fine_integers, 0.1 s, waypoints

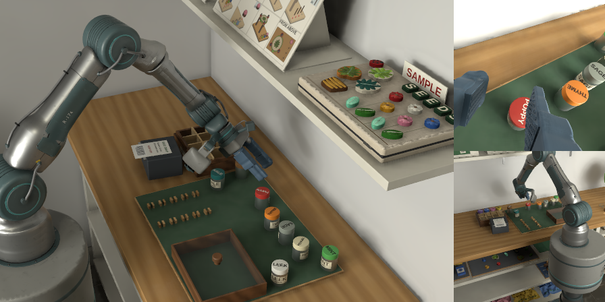R 565 -397 121, 9 -70 -71, -99 -13 -1, 45. Base. Camera -811 -1006 1201, 74 39 -56, 47 -88 1
56517,-39673,12062,18824,-16638,7880,4459,0,0,0

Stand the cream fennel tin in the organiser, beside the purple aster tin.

51059,-46021,11957,18843,-16526,7729,4458,17,10,-1
